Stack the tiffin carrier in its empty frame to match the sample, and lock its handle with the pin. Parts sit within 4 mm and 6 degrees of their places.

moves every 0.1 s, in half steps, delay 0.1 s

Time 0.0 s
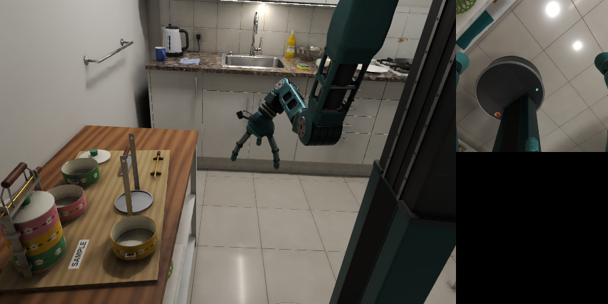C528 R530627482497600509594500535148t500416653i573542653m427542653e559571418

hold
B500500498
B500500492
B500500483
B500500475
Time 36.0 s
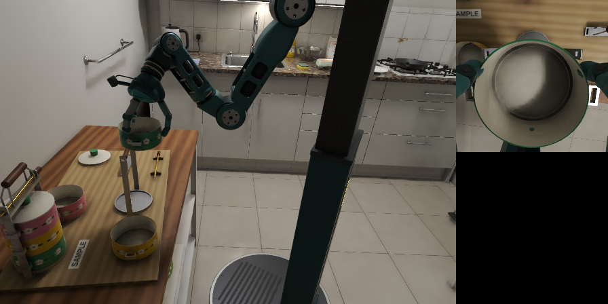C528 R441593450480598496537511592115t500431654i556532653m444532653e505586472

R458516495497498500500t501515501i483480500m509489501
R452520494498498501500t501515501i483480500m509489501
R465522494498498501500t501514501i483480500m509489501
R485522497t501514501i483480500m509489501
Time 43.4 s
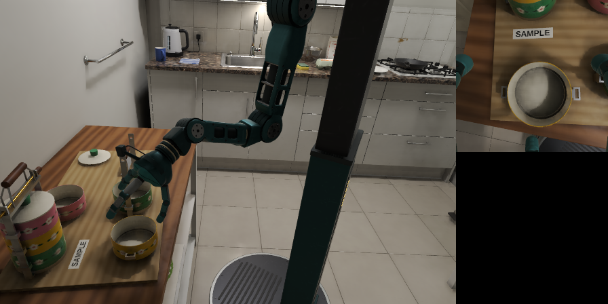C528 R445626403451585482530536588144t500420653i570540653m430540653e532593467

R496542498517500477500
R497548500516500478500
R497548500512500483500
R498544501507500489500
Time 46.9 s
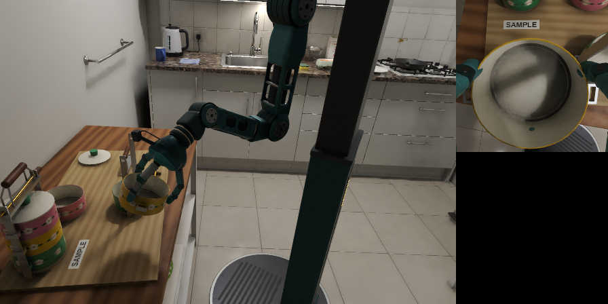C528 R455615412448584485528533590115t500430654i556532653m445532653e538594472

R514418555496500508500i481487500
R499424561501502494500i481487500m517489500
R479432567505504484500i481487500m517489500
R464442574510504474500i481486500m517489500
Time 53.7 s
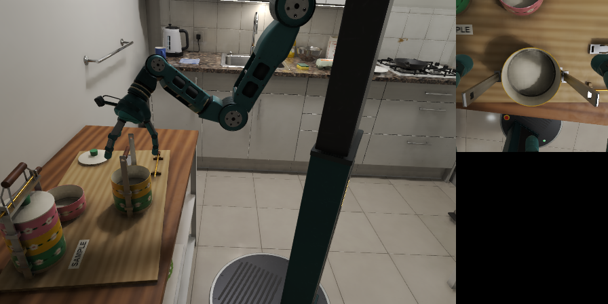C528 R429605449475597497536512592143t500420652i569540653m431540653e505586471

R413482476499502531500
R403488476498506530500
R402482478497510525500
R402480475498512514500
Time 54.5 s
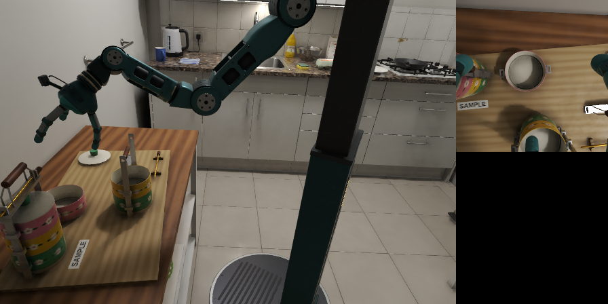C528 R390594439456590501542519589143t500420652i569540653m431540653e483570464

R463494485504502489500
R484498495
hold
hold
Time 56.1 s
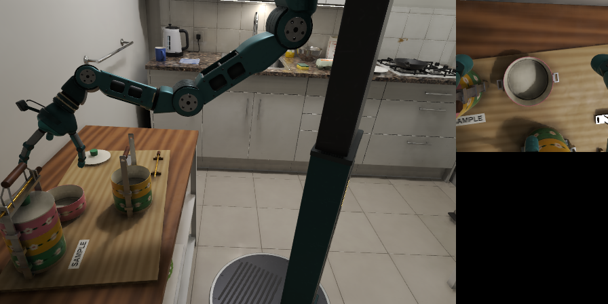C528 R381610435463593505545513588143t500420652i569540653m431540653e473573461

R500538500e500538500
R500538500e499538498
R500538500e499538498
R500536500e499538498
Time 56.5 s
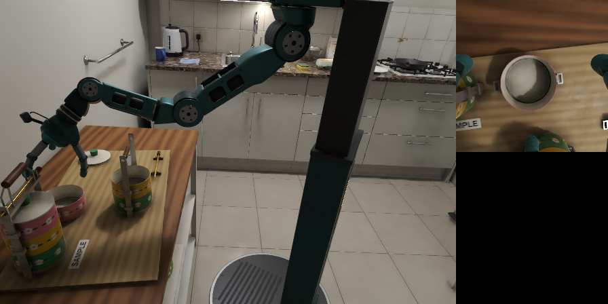C528 R381619435463593505545513588143t500420652i569540653m431540653e473581461

R500538500e499538498
R500536500e500538500
R500536500e500538500
R500528500e497536500
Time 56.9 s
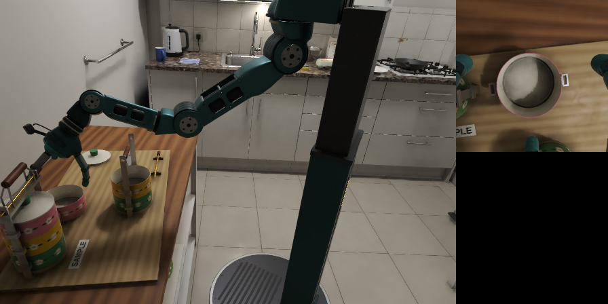C528 R381627435463593505545513588143t500420652i569540653m431540653e473589461

R500516500e497526500
hold
hold
hold
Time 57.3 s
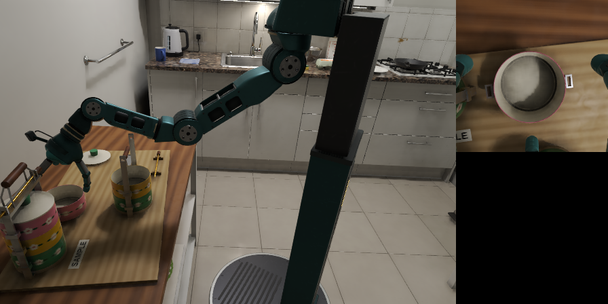C528 R381631435463593505545513588143t500420652i569540653m431540653e473595460

hold
R500522500501502494500
R498540501503502490500
R498546501503500490500
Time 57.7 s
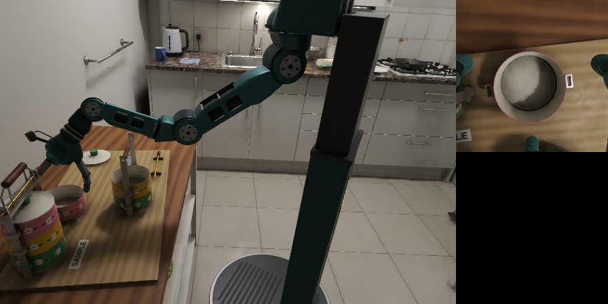C528 R381633435465593506546512588143t500420652i569540653m431540653e473594460

R498546501502500493500
R500542500
R500534500
R502530499
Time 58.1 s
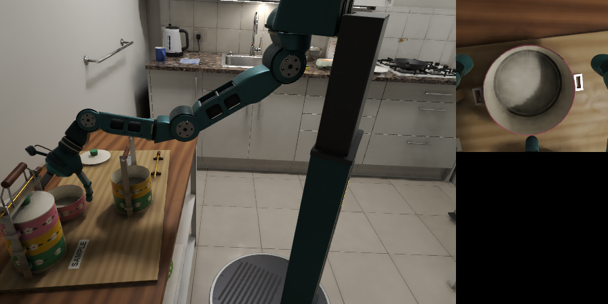C528 R381643436470595508547508588143t500420652i569540653m431540653e471592460

R500530500
R500530500
R500524500
R500514500
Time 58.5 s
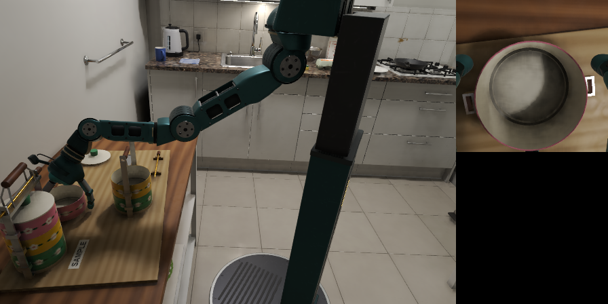C528 R381649435470595507547508588143t500420652i569540653m431540653e471592460

hold
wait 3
Rt500506500i496498500m505497500
Rt500512500i491495500m509495500
Rt500512500i491495500m510494500
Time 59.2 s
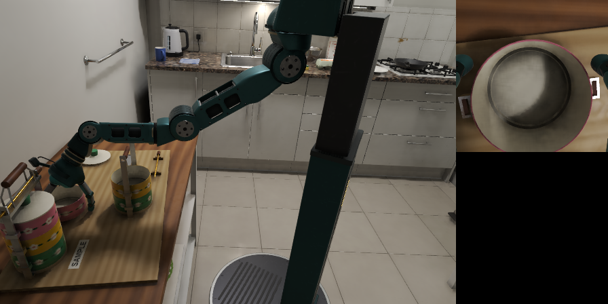C528 R381651435470595507547508588142t500421652i569540653m431540653e471591460

Rt500508500i491495500m510494500
Rt500505500i491495499m509495500
Rt500497501i498499500m503498501
Rt500501502i491495502m510494502
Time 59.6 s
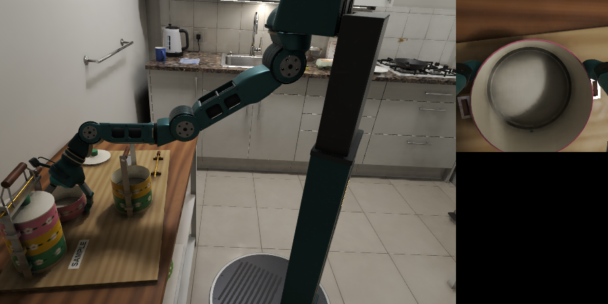C528 R381651435470595507547508588119t500432652i559534653m441534652e471591460

Rt500509502i483490502m519489501
Rt500512501i479488501m522487500
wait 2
R500498500
R500492500e500492500
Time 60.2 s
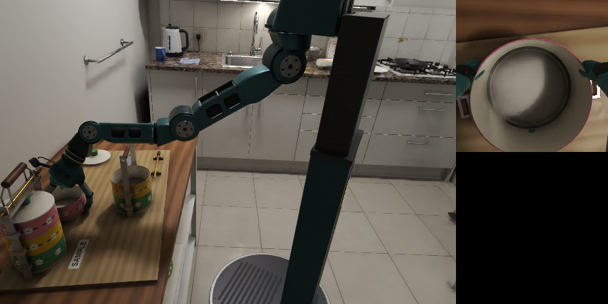C528 R381651435470595507547508588117t500433654i558533653m442533653e471591460

R500478500e500478500
R500462500e500464500
R501450502e500458500
R503442500e501458502
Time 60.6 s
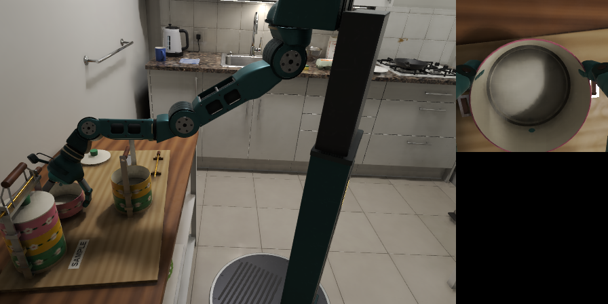C528 R380647435470595507547508588116t500432654i558533653m443533653e471587460

R500444500e500456500
R500452500e498456501
R500456500e500456500
R500456500e500456500
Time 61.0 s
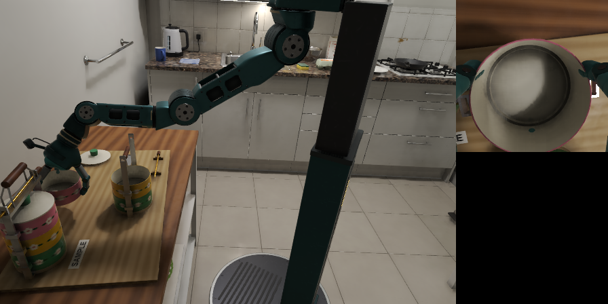C528 R381635436470595507547508588116t500432654i558533653m443533653e471577460

R500454500e500456500
R503456500e500458500
R503458500e500456500
R500468500e497452500
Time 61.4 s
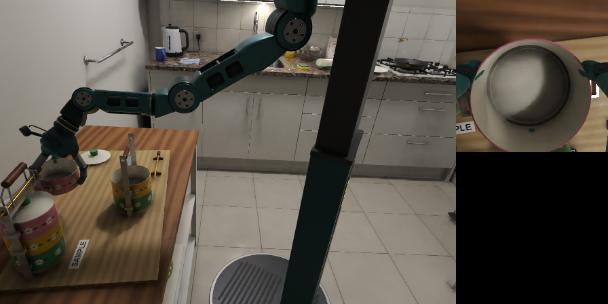C528 R381625435470595507547508588116t500432654i558533653m443533653e471568460

R500480500e497468500
Re498492501
hold
hold
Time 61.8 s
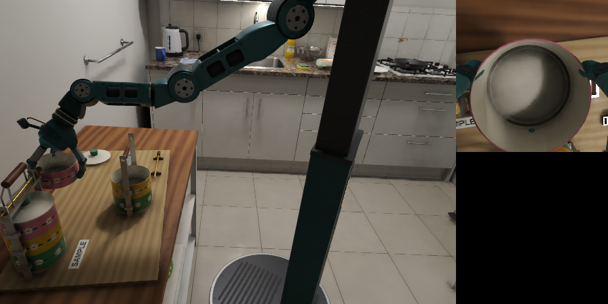C528 R381621435470595507547508588116t500432654i558533653m443533653e471561460

hold
R508486517498502507500
R518472537495506514500
R535462549493508518500
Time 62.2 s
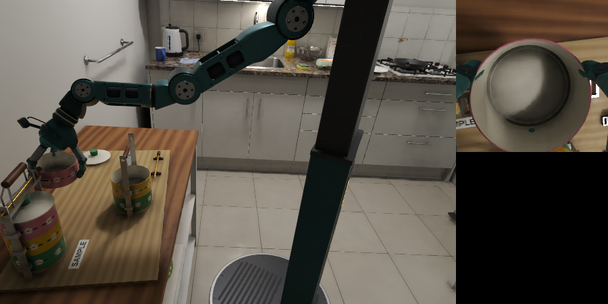C528 R381620437468594507547510588116t500432654i558533653m443533653e473565461

R547452547493506518500
R562446541495502516500
R574438526497496512500t500511501i481487500
R584436513499492508500i481487500
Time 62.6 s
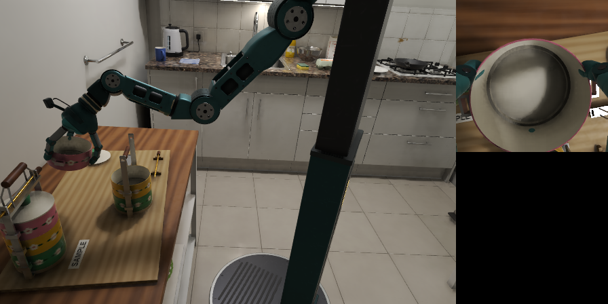C528 R391610446456590504548520585116t500432654i558533653m443533653e487581467

R586438504501490504500i481487500
R590444499502490499500i481487500
R593448496504492495500i481487500
R596456494505494486500i481487500
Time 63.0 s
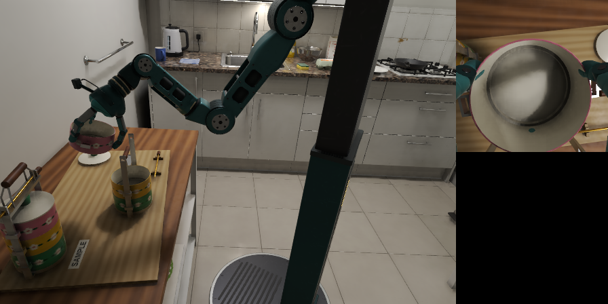C528 R409597448452588501542522588116t500432654i557533653m443533653e498589469

R599466494504500479500i481487500
R594478493506504475500i482487500
R586490494505506474500i482487500
R565502495504506479500i482487500
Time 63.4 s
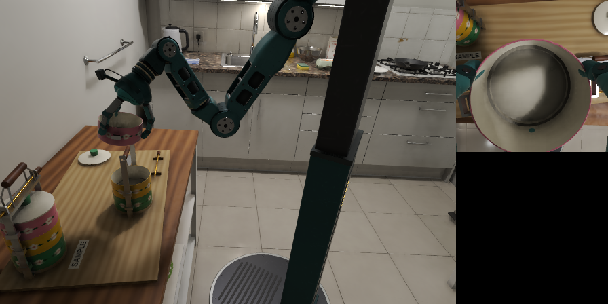C528 R431590447463593503543514589116t500432654i557533653m443533653e500590467

R539516498503504485500i482487500
R519516498i482487500
Ri482487500
Ri482487500
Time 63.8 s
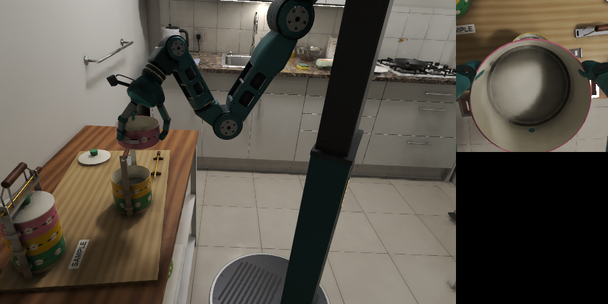C528 R441592446473596506547507588116t500432654i557533653m443533653e502591466

Ri482487500
R500500500i482487500
R490506503502500499500i482487500
R473516508i482487500
R460522511502500499500i482487500
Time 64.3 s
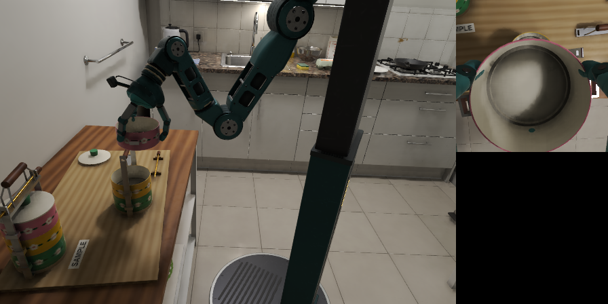C528 R440593446474596507547507588116t500432654i557533653m443533653e502591466

R453526511i482487500
R462528509i482486500
R479530506500500500500i482486500
R494526502i482486500
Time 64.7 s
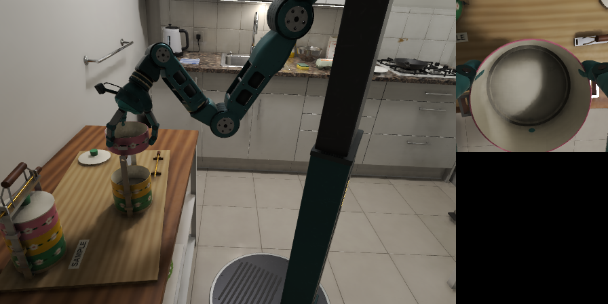C528 R431599448475597507547506588116t500432654i557533653m443533653e500590467

R501520502i482486500
R503516500i482486500
R500514500i482486500
R500510500i482486500
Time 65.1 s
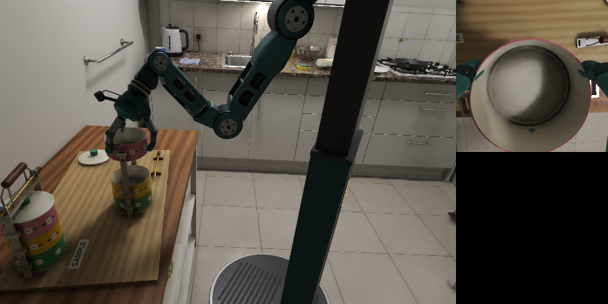C528 R430604449475596507547505588116t500432654i557533653m443533653e503592468

Ri482486500
Ri482486500
Ri482486500
Ri483486500
R500512500i483486500
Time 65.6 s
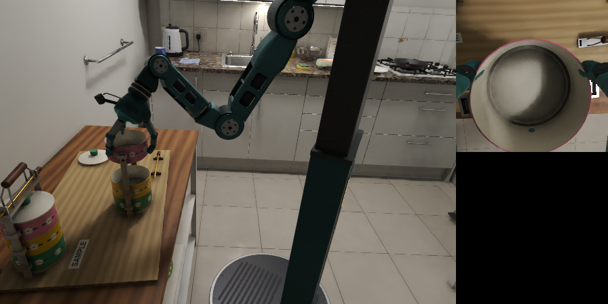C528 R430605449475596507547505588116t500432654i557533653m443533653e504592468

R500534500i483486500
R503554500i483486500
R503566500i483486500
R500560500i483486500
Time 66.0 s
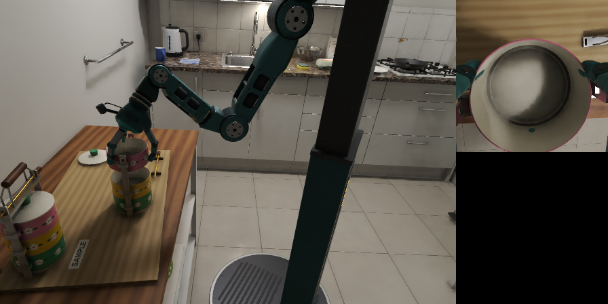C528 R430614449475597507547505588116t500432654i558533653m443533653e507594469

R500546500i483486500
R500532500i483485500
R500520500i483485500
R503510500i483485500
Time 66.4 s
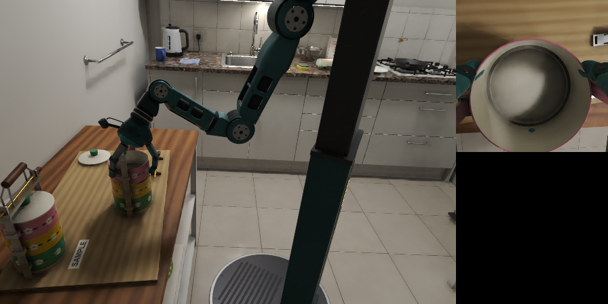C528 R430624449475597507547505588116t500432654i557533653m443533653e512596469

R503504500i483485500
Rt501512501i483485500m519488500
R500502500t501512501i483485500
R500500500500500500500t501512501i483485500
Rt501512501i483485500m519488500
Rt501512501i483485500m519488500
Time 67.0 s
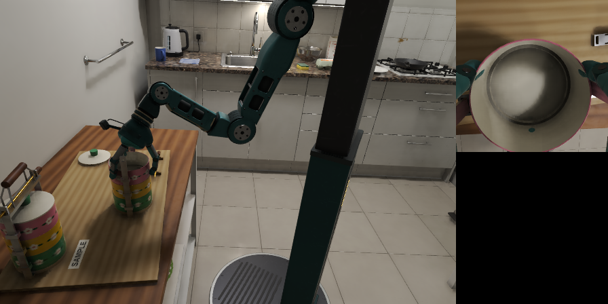C528 R430624449474596508547506588116t500432654i557533653m444532653e513596470

Rt501512501i483485500m519488500
Rt501512501i483485500m519488500
R500498500t501512501i483485500m519488500
Rt501512501i483485500m519488500
Rt501512501i483484500m519488500
Rt501512501i483484500m519488500
R500500500t501508501i489490501m512492501
Rt500502500i497498500m503498500
Rt500499500i501500500m499500500
Rt500498500i501501500m499501500
Rt500498500i501501500m498501500
Rt500498500i502501500m498501500
Rt500495500i505503500m494503500
Ri505503500
Rm495503500
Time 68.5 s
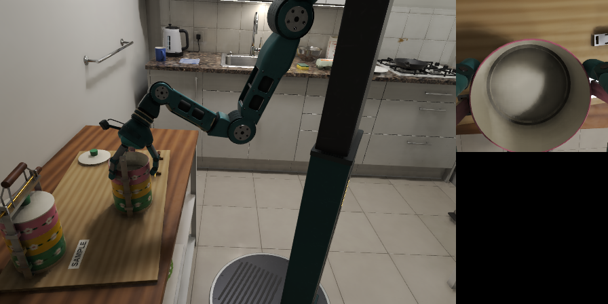C528 R431624449474596507547506588125t500428653i561535653m440535653e513596470

Rt500500499
hold
hold
R500482500
R500460500
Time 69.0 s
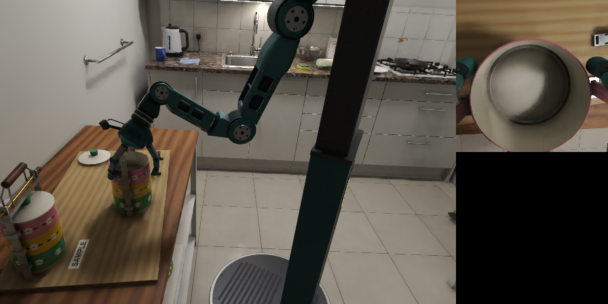C528 R431624449474596508547506588132t500426652i565537653m435537653e513596470

R500438500
R500424500
R500422500
R500432500500500497500
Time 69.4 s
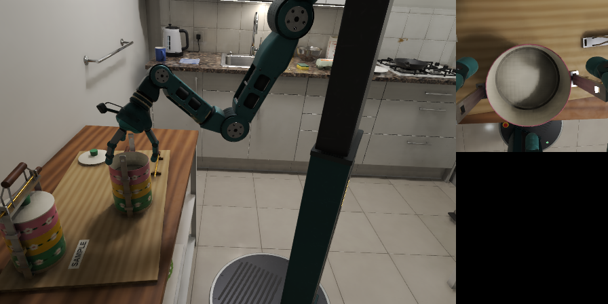C528 R430610449474596507547506588132t500425652i565537653m435537653e508594469

R498450501
R498466501
R500482500
hold
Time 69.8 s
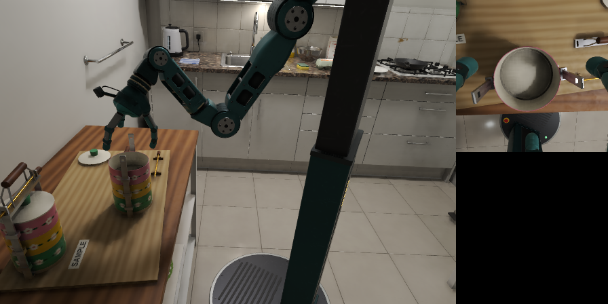C528 R430600449475597507547505588133t500425652i565537653m435537653e501591468

hold
R500500500
R497498502501502502500t500504500i499499499m501499499
R481490512499506506500t500509500i494496499m506497499
R464478523497512510500t500512500i490494500m509495500
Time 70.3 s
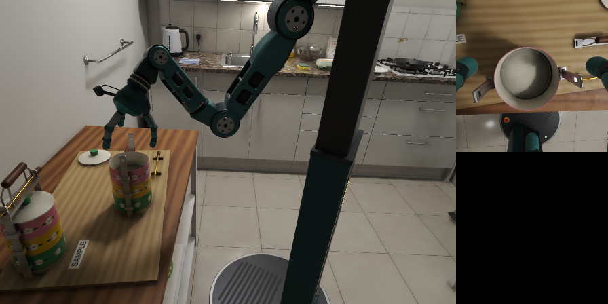C528 R430599449475596508548505588132t500426652i564537653m436537653e500590468

R445470537495518516500i489494500m510494500
R430466550494524522500t500506500i489494500m511494500
R423470560494528522500t500504500i490494500m510494500
R423478564493530521500t500504500i489494500m510494500
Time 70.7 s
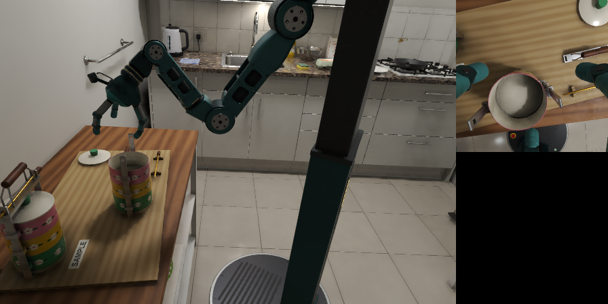C528 R419594457465593509558514581106t500438652i553530652m446531652e496588470

R424490569493530521500t500506500i489494500m511494500
R428502574493530521500t500508500i490494500m510494500
R434516579491530517500t500509500i490494500m510494500
R438526581488530517500t500508500i496498500m509495500
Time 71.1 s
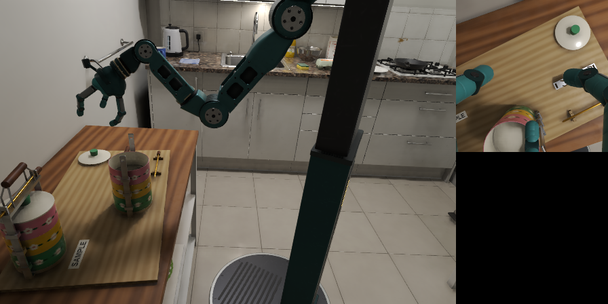C528 R402591472455588513571527565083t500445652i540523652m459524652e492586475

R441532581489530516500t500511500i496498500m504498500
R442536583489530516500t500512500i497498500m504498500
R445538583489528516500t500501500i496498500m503498500
R448538583488528514500t500505499i489493498m511494498
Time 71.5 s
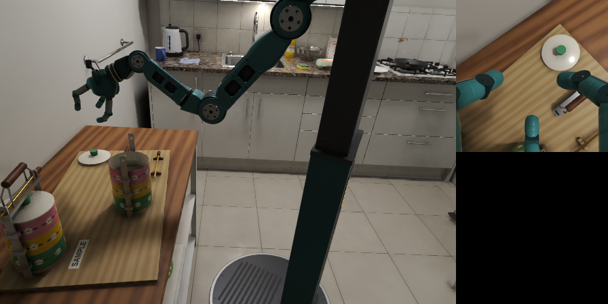C528 R389597490449584517580540545065t500457652i535520652m466520653e491585481

R453534577488528514500t500503500i499499500m501500500
R460530566490524513500t500508499i495497498m506497498
R471524550493518511500t500502501i504503501m495503501
R480514533496514508500
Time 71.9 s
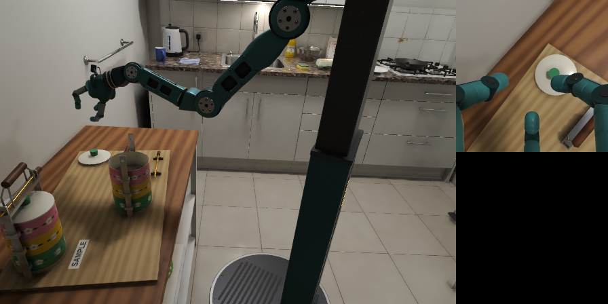C528 R378604507445581520583551524053t500462652i529517652m471517652e488581486

R491508515
R497502502498502501500m498501500
hold
hold
